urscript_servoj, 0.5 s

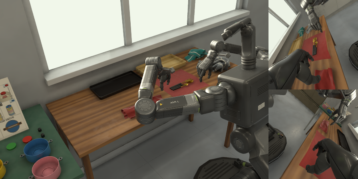R joints 82 49 -61 119 99 -74 -24, 414 -99 56, 0 1 -100, 0 100 1, 38, tips 15 10 124, 15 81 125, 6 44 75, -10 40 66, -21 39 60. L joints 92 66 -62 117 105 -73 -18, 448 208 113, 0 0 -100, -38 93 0, 37, tips 15 -10 124, 15 -81 125, 6 -44 75, -10 -40 66, -21 -39 60. Torso joints 147. Base. Camera -529 1038 937, 71 -44 -55, -56 -82 -6
servoj([1.4288, 0.8556, -1.0591, 2.0736, 1.7359, -1.2880, -0.4246]) # right
rq_move(155) # right
set_thumb([0.015, 0.010, 0.124]) # right
set_index([0.015, 0.081, 0.125]) # right
set_middle([0.006, 0.044, 0.075]) # right
set_ring([-0.010, 0.040, 0.066]) # right
set_little([-0.021, 0.039, 0.060]) # right
servoj([1.6005, 1.1589, -1.0785, 2.0354, 1.8375, -1.2696, -0.3175]) # left
rq_move(156) # left
set_thumb([0.015, -0.010, 0.124]) # left
set_index([0.015, -0.081, 0.125]) # left
set_middle([0.006, -0.044, 0.075]) # left
set_ring([-0.010, -0.040, 0.066]) # left
set_little([-0.021, -0.039, 0.060]) # left
set_torso([0.147])
set_base([0.000, 0.000, 0.0000])

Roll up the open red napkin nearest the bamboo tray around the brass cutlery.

servoj([1.4128, 0.8579, -1.0658, 2.0769, 1.7212, -1.2759, -0.4309]) # right
rq_move(181) # right
set_thumb([0.015, 0.016, 0.124]) # right
set_index([0.015, 0.075, 0.125]) # right
set_middle([0.006, 0.044, 0.074]) # right
set_ring([-0.011, 0.040, 0.066]) # right
servoj([1.5280, 0.9928, -1.1626, 2.0791, 1.8077, -1.2086, -0.4581]) # left
rq_move(183) # left
set_thumb([0.015, -0.018, 0.124]) # left
set_index([0.015, -0.075, 0.125]) # left
set_ring([-0.010, -0.041, 0.066]) # left
set_base([0.000, 0.000, 0.0001])
